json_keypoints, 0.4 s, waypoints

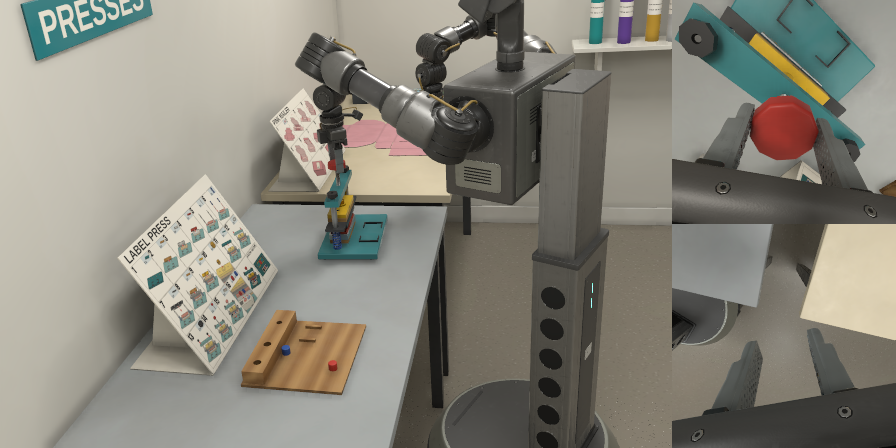R 460 -316 1001, 0 0 -100, 78 -63 0, 42. L 560 60 1024, 0 0 -100, -81 58 0, 53. Base. Camera -687 1573 1759, 58 -69 -43, -79 -61 -9
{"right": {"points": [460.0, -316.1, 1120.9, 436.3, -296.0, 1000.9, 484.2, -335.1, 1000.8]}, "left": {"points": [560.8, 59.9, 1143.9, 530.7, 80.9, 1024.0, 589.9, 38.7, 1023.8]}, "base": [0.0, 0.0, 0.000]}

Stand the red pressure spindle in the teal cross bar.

{"right": {"points": [460.1, -315.7, 1120.9, 436.4, -295.7, 1001.0, 484.3, -334.8, 1000.9]}, "left": {"points": [559.9, 61.1, 1142.6, 561.0, 93.7, 1022.4, 558.3, 27.3, 1022.7]}}
